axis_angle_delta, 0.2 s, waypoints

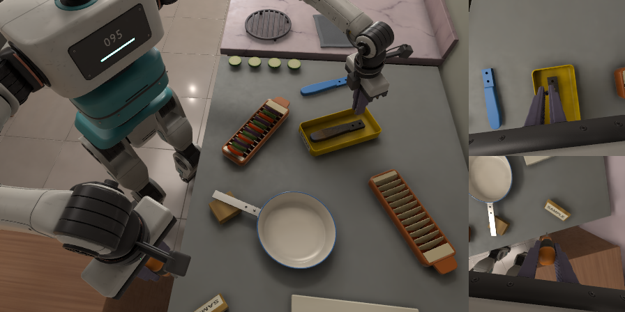R 569 -268 240, -1 0 -100, 16 -99 -1, 28. L 632 412 79, 10 15 -98, 85 -52 0, 9. Base. Camera 758 -242 798, -36 35 -86, 75 66 -4

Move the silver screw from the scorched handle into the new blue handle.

right position: 0.0 0.0 0.0; rotation: 0.01 -0.52 0.85 0.7; gripper: 0.0
left position: -2.8 2.9 1.5; rotation: -0.69 0.36 -0.62 0.8; gripper: 0.0
base: 0.0 0.0 0.0
